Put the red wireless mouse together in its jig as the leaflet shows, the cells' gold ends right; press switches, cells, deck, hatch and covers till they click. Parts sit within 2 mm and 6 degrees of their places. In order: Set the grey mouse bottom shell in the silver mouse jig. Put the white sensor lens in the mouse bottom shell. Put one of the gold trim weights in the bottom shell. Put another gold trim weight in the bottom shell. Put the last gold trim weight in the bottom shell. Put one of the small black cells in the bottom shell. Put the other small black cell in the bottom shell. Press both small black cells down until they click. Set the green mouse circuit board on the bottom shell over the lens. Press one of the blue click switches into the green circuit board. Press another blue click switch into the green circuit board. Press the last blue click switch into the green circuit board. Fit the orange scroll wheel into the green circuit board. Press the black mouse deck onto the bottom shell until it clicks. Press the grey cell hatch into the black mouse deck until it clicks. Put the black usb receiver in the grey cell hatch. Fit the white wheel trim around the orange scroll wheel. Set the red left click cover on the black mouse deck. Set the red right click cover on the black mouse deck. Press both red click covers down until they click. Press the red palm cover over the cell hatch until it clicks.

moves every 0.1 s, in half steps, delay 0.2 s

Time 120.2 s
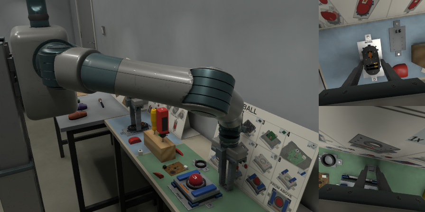C521 R557658458500600500549500413031e525544394 L465656585500600501544501410068e407575644

L498448501e507468508
R498500501 L497426505500498500500
L494418532500494500500
L486420561498490501491
R497498499 L479428597498484501500
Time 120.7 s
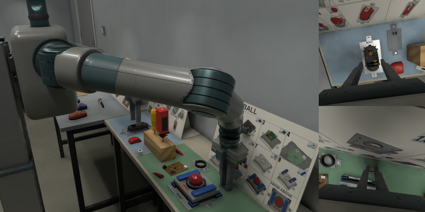C521 R557659458500600500549500413020e525545394 L465647585500600501544500410068e407570646

R497494499 L475434622500480500500
R497484499 L474440633500478500500
R496470501 L475446630500480500500
R494450513e503474503 L477454617500482500500
R487434530 L479466602501484502500e444466510
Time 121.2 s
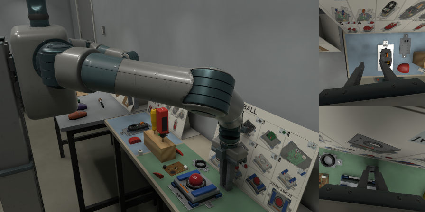C521 R557658458500600500549500413020e525545394 L461632608500600500556500417059e391559652

R474426563 L484486579501488502500e462476506
R460426595 L488502559
R450430622 L492516532502496499500
R445436634500502500500e536470598 L497518516
R439442640 L499514503e504508499
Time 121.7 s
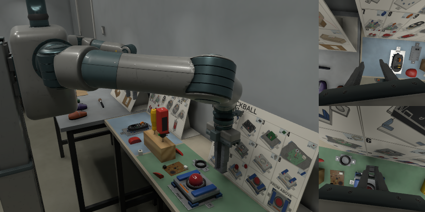C521 R553644470500600500549500413020e527538397 L457628626499600499563500422059e378552655

R434448640500502500500
R428454640501502502500
R422464639
R417472637 L497498499
R412478636
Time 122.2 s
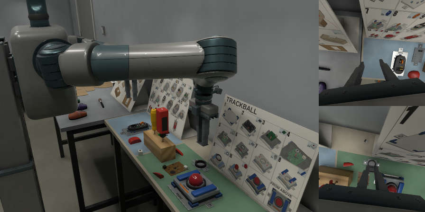C521 R537632503500600500547499412020e534531425 L457630627500600500564500423059e377553654

R409486633500502500500e503498638
R405492632e496502642
R401496629502504499500e487502645
R399498628
R393502624
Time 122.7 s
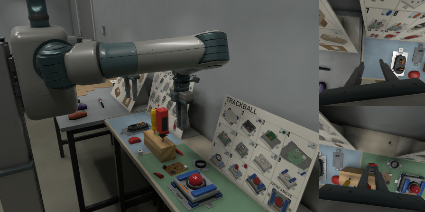C521 R518629532500600499546499411020e535531455 L457630628500600500564500423059e377552654

R391502622
R387506617501502502500e455516637
R386508613
R380510609
R378512603502502499500
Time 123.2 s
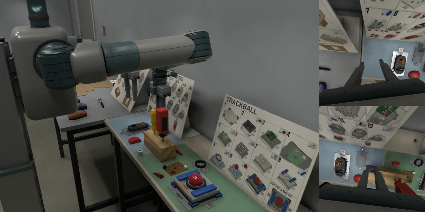C521 R497631556500600499545499411020e528533479 L457630628500600500564500423059e377553654

R380514596
R388516587e424524607
R402520574
R421528560
R447546538
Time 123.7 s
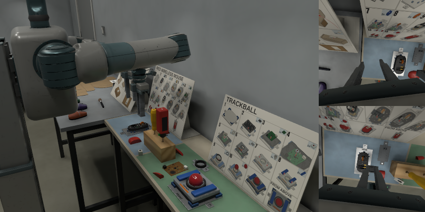C521 R470634579500600499544499410020e510539510 L457630628500600500564500423059e377553654

R471564520
R489572506
R497568499
R499550496e489536506
R499534496e491522505
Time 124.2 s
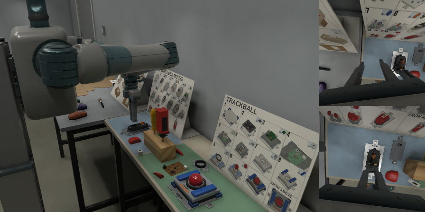C521 R463646584500600499544499410020e504547516 L457630628500600500564500423059e378553654

R497516499
hold
R501500497
hold
hold
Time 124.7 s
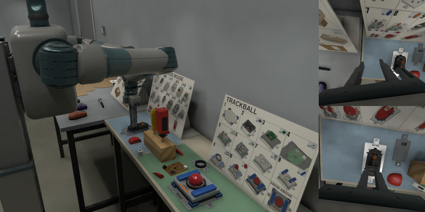C521 R463652584500600500544500410020e503551517 L457630628500600500564500423059e377552654

hold
hold
R499498496 L499496496
L501496496
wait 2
R499498496
hold
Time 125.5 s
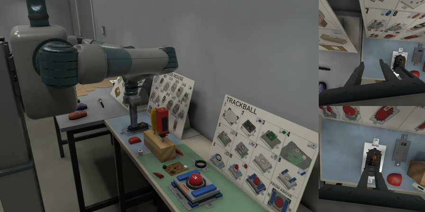C521 R463652584500600500544500410020e503551516 L457630627500600500564500423059e378552654

hold
R501500497
R501502497500502500500
hold
R499502496
R499502496
hold
R499500498
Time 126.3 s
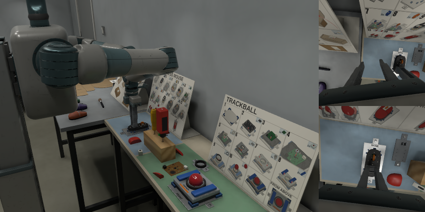C521 R463653584500600500543500410020e503552516 L457630627500600500564500423059e378552654

R499500498
R499502498
hold
R499502496
hold
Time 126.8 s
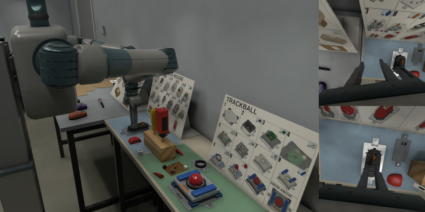C521 R463653584500600500543500410020e503552516 L457630627500600500564500423059e378552654

hold
R499506496
R499510496
R499514496
R499516496
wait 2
R499506496
R499500496 L499498498
hold
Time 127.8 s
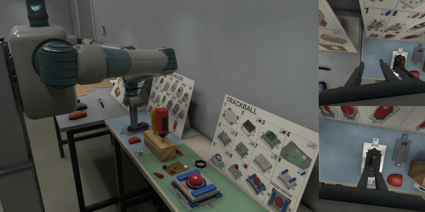C521 R463654584500600500543500410020e503553516 L457630627500600500564500423059e378552654

R499498496500500500510
R499498496500500500506
hold
hold
R499494498
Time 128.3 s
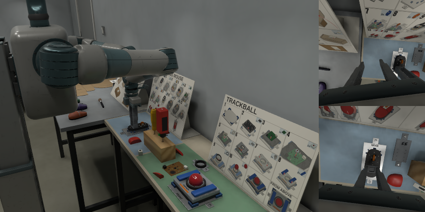C521 R463654584500600500543500410030e503553516 L457630627500600500564500423059e378553654

R499486498
R499474498
R501456496
R506442492502498499500e513460494
R527446479502494499500e528458476
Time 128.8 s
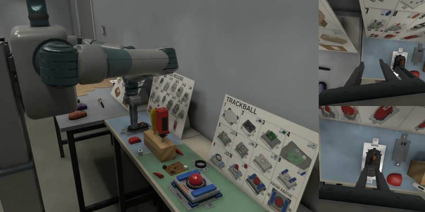C521 R463652584500600500543500410026e503552516 L457630627500600500564500423059e378552654

R553460462499488498500e538464462
R582478443499478498500e555476438
R603488430499470496500e560480426
R613496421498462494500e563482416
R619498419498458494500e559480415 Le504500499
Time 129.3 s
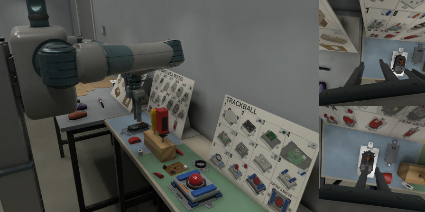C521 R473642577501600500551500414026e513543506 L457630627500600500564500423059e378553654

R616502418497456492500
R617500419497456492500
R617502419497456492500
R619502419497456492500e541488413
R619502419496456493500e534486417
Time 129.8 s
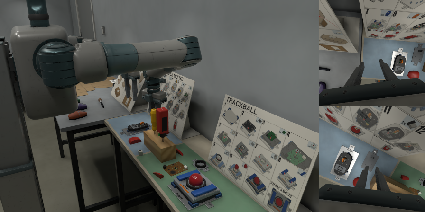C521 R496643562505600500573496431026e523539491 L457630627500600500564500423059e377553654

R619504419496456493500e529486421
R617504419496456493500
R619504419495458491500
R619504419495458491500
R617506419493458492500e515498430
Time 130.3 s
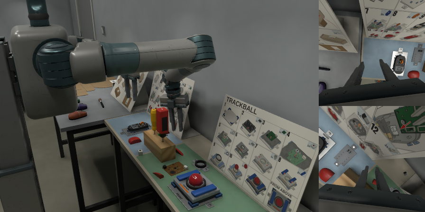C521 R521644546510600501591491459026e531536472 L457630627500600500564500423059e377553654

R613508423494458494500e512498433
R608510426494462494500e508500442
R596514433496468495500
R582516441496476495500
R559526455497484497500
